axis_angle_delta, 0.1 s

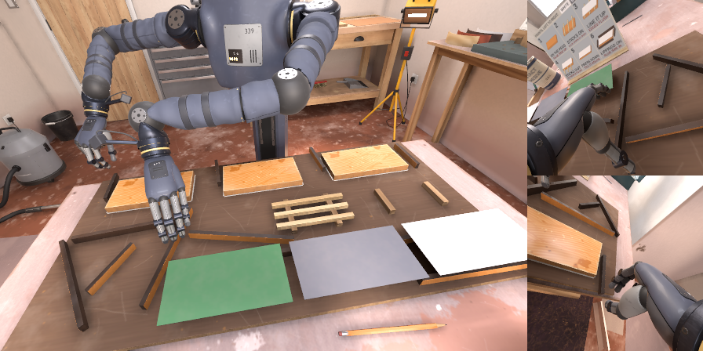R 463 -358 73, 0 0 -100, 99 14 0, 23, tips 15 28 125, 24 66 126, 6 65 126, -10 40 66, -22 39 60. L 619 -30 77, 6 -5 -100, -76 -65 -1, 96, tips 15 29 113, 21 -122 114, 4 -123 115, -13 -124 111, -28 -117 92. Base. Camera 897 322 482, -73 -27 -63, -30 95 -6

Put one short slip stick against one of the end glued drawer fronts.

right position: -0.3 -0.2 0.1; rotation: 0.33 -0.94 -0.10 0.3; gripper: 2.3; thumb: 0.0 0.0 0.0; middle: 0.0 0.0 0.0; ring: 0.0 0.0 -0.1; little: 0.0 0.0 0.0
left position: -0.2 -0.3 0.2; rotation: 0.49 -0.86 -0.11 0.2; thumb: 0.0 0.0 -0.1; index: 0.0 0.0 0.0; middle: 0.0 0.0 0.0; ring: 0.0 0.1 0.1; little: -0.1 -0.2 -0.2
base: 0.5 0.0 1.3
